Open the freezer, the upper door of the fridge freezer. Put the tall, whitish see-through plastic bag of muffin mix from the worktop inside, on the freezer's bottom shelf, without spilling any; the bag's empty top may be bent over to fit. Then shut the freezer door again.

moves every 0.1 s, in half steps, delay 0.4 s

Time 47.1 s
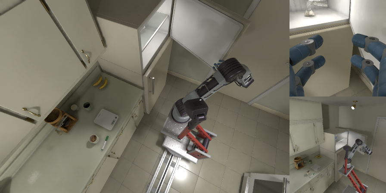C562 R650723440443513581582500558042t518471647i518529646m482529646r482471646e617653370

R602494546498504500500
R597492555498502500500
R582486569498500498500
R568482583498496498500
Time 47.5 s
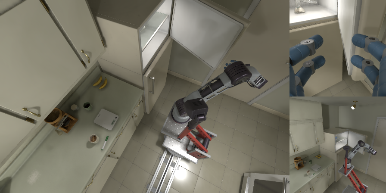C562 R673722442446516583584500554042t518471647i518529646m482529646r482471646e629661371

R544480594498490498500
R525480597500486500500
R512480583500488500500
R507486558500492500500
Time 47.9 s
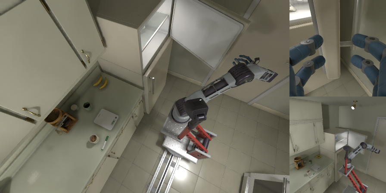C562 R691719456445518582583500556042t518471647i518529646m482529646r482471646e642673379

R501492531
hold
hold
R500500500
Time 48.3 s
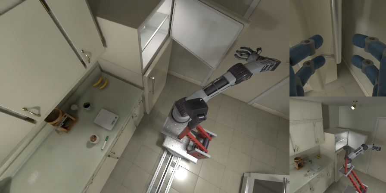C562 R695716473438520576577500563042t518471647i518529646m482529646r482471646e648685389

R498500502
R488502512500496500500
R476506525500492500500
R462512539498488498500
R448516547498486498500
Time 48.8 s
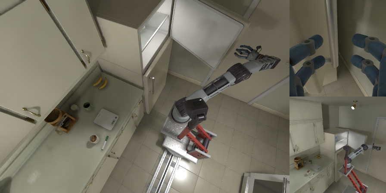C562 R695716474438519576577500563042t518471647i518529646m482529646r482471646e648685390

R434516545498482500500
R423516529500478500500
R412510494500476500500
R405506463500478498500t500499500
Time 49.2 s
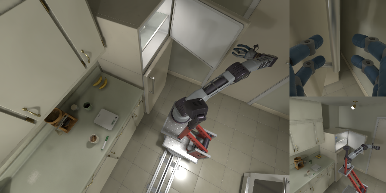C562 R688717480433520572573500568042t518471647i518529646m482529646r482471646e646686395

R406502443500482498500
R406502441498484500500
R404500441498486500500
R403500445500486500500
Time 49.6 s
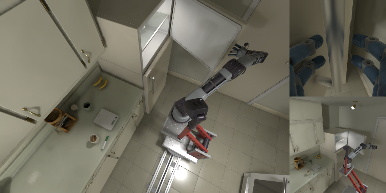C562 R671720482423520560561500579041t518472647i518529646m482529646r482471646e639679398

R401502448500486500500
R400502452498486500500
R398500454498486500500
R397500460500486500500
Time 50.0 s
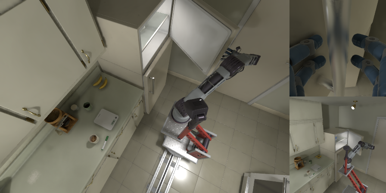C562 R650721469417520552553500585042t518472647i518529646m482529646r482472646e627666392

R396502464500486498500t500498500
R394502465500486498500t500497500
R394500467500486500500
R391500473498488500500t500497501
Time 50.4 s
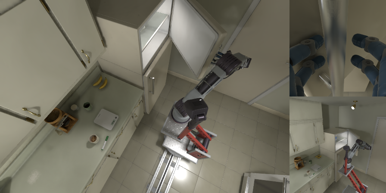C562 R630721460413520545546500589041t518472646i518529646m482529646r482471646e618658388

R390502477498488500500
R390500479500488500500
R391500483500490500500
R389500487500494500500
